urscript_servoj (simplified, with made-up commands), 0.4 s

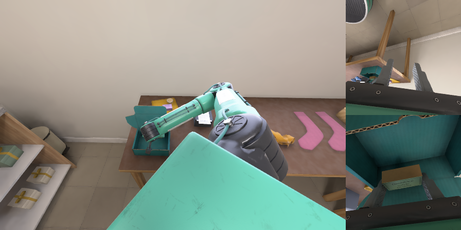R joints 45 61 -80 122 25 -92 120, 472 -371 86, 34 -44 -83, 80 60 1, 69. L joints 53 45 -42 73 93 -90 -71, 678 327 229, 1 -57 -82, 100 1 0, 40. Torso joints 748. Base. Head -52 46. Camera 105 -63 739, 42 -54 -72, -79 -62 0
right: servoj([0.7806, 1.0632, -1.4025, 2.1228, 0.4324, -1.6053, 2.0892])
right: rq_move(95)
left: servoj([0.9303, 0.7816, -0.7280, 1.2792, 1.6212, -1.5658, -1.2473])
left: rq_move(161)
set_torso([0.748])
set_base([0.000, 0.000, 0.0000])
set_head([-0.9053, 0.8083])

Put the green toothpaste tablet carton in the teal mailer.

right: servoj([0.7178, 1.0287, -1.4214, 2.0281, 0.3653, -1.5258, 2.1060])
right: rq_move(99)
set_base([0.000, 0.000, 0.0002])
